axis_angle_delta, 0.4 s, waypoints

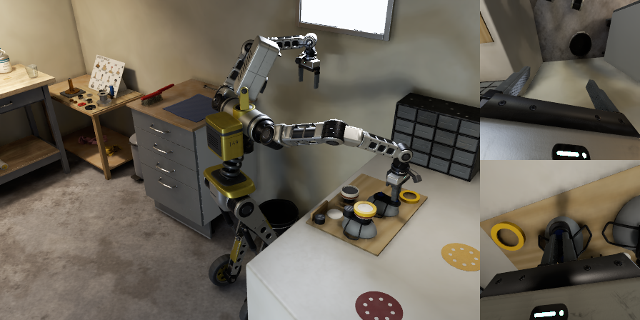R 382 -621 91, 0 0 -100, -97 -24 0, 11. L 444 47 372, 0 0 -100, 0 100 0, 110. Base. Camera -898 -1607 1160, 43 75 -50, 86 -51 -4

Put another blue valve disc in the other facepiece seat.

right position: 0.0 0.0 -0.1; gripper: 2.4
left position: 0.0 0.0 0.0
